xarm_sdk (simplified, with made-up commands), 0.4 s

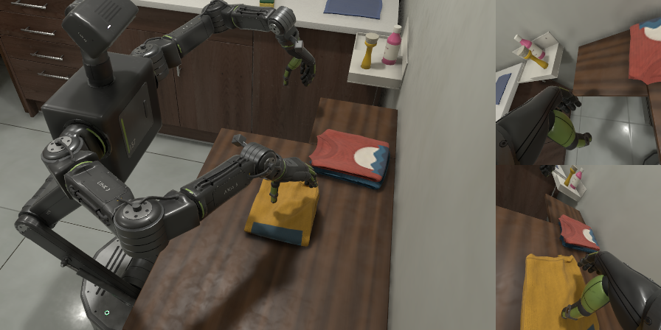R 528 -28 78, 6 8 -100, 61 79 10, 88, tips 15 -5 124, 21 98 125, 4 98 125, -12 99 122, -27 97 106. L 461 400 124, -18 -12 -98, -80 -56 21, 57, tips 15 -11 125, 21 -83 126, 4 -82 125, -12 -83 121, -28 -85 110. Base. Camera 627 -826 933, -19 69 -70, 96 26 1
right.set_servo_cartesian([528.1, -28.3, 78.4, 174.5, -0.1, 142.2])
right.set_gripper_position(781)
right.move_thumb(14.9, -4.9, 124.1)
right.move_index(21.1, 98.4, 125.2)
right.move_middle(3.9, 98.2, 125.2)
right.move_ring(-12.4, 98.6, 121.8)
right.move_little(-27.4, 97.5, 105.9)
left.set_servo_cartesian([460.8, 399.8, 123.7, 167.6, 0.6, -54.8])
left.set_gripper_position(500)
left.move_thumb(15.3, -10.8, 124.6)
left.move_index(21.1, -82.6, 125.5)
left.move_middle(4.0, -82.1, 125.1)
left.move_ring(-12.4, -83.1, 121.3)
left.move_little(-27.7, -84.8, 109.5)
base.move(0.0, 0.0, 0.0)

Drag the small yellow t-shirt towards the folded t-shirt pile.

right.set_servo_cartesian([522.6, -59.1, 52.3, 179.6, 0.1, 136.1])
right.set_gripper_position(778)
right.move_index(21.0, 97.7, 125.0)
right.move_middle(3.9, 98.6, 125.0)
right.move_ring(-12.3, 98.8, 121.8)
right.move_little(-27.6, 99.2, 105.5)
left.set_gripper_position(501)
left.move_thumb(15.3, -10.9, 124.6)
left.move_index(21.1, -82.5, 125.5)
left.move_ring(-12.3, -82.3, 122.1)
left.move_little(-27.6, -84.8, 109.5)
base.move(0.0, 0.2, 0.0)
